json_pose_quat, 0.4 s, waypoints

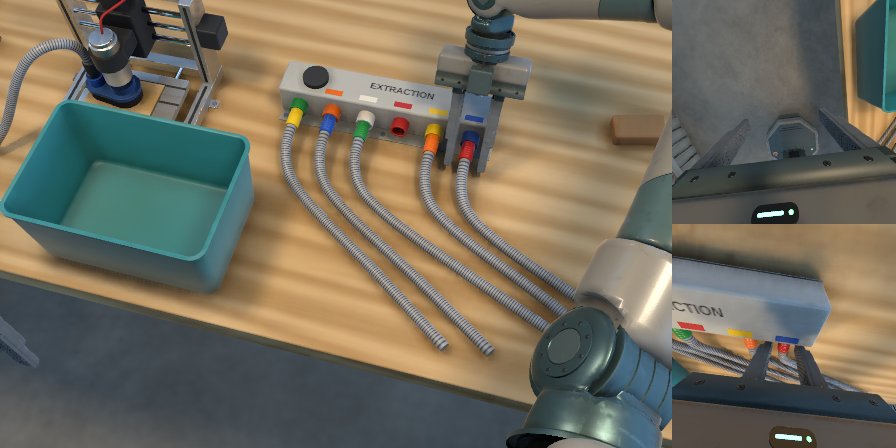R 298 -625 30, -4 49 -87, -100 -9 0, 40. L 634 0 271, 0 0 -100, 0 -100 0, 128. Camera 181 61 1031, 23 -44 -87, -93 -36 -6
{"right": {"position": [0.298, -0.625, 0.030], "rotation": [0.174, -0.713, 0.652, 0.189], "gripper": 0.040}, "left": {"position": [0.634, 0.000, 0.271], "rotation": [0.001, -1.000, -0.001, 0.001], "gripper": 0.128}}

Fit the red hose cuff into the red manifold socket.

{"right": {"position": [0.299, -0.620, 0.030], "rotation": [0.175, -0.713, 0.652, 0.189], "gripper": 0.000}, "left": {"position": [0.634, -0.001, 0.271], "rotation": [0.000, -1.000, -0.001, 0.001]}}
